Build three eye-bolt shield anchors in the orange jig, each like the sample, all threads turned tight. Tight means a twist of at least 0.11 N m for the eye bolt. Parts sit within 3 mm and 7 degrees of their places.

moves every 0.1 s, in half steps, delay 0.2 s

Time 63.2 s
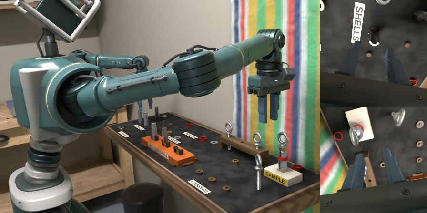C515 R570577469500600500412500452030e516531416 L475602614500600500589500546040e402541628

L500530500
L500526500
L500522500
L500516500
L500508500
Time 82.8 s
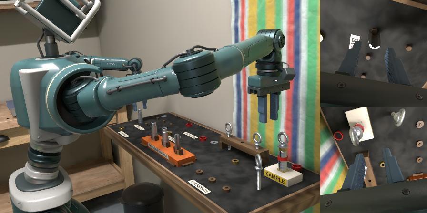C515 R570577469500600500412500452030e516531416 L468607628500600500588500548040e394542629

L500516500
L500508500
hold
hold
hold
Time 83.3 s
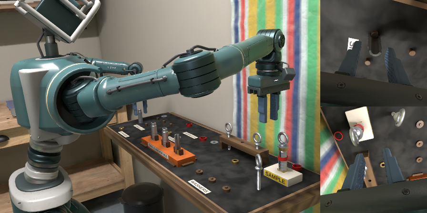C515 R570577469500600500412500452030e516531416 L468611628500600500588500548040e394543629

L500500500500500500478
hold
hold
hold
hold
hold
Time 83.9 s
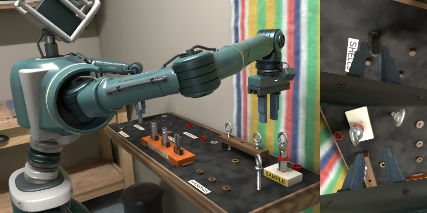C515 R570577469500600500412500452030e516531416 L468611628500600500588500548021e394543629

L500492500
L500476500
L505460485e503484499
L514450458e514476498
L523450429e526472497
L530456410
